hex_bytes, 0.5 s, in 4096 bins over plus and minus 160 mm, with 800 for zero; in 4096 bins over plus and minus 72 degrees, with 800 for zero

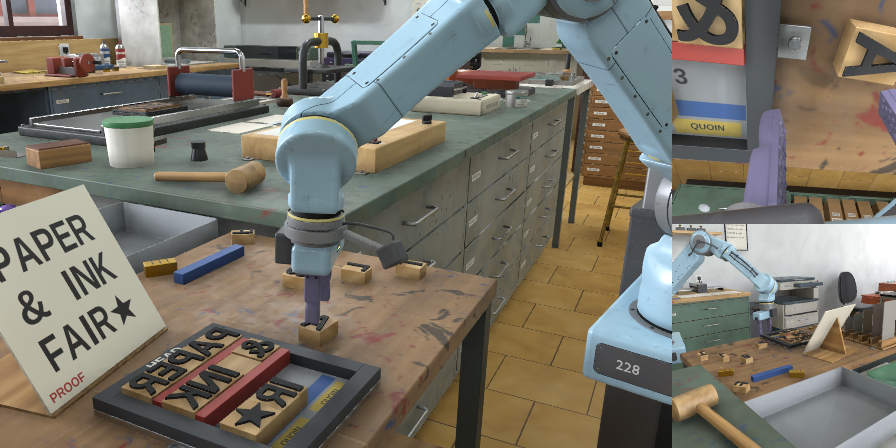R -25 320 684, -3 100 0, 18 0 98, 53. Base. Camera 388, 0 30 95, 100 0 0

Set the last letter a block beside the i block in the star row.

84E96D8377F37CAA3944B800800800
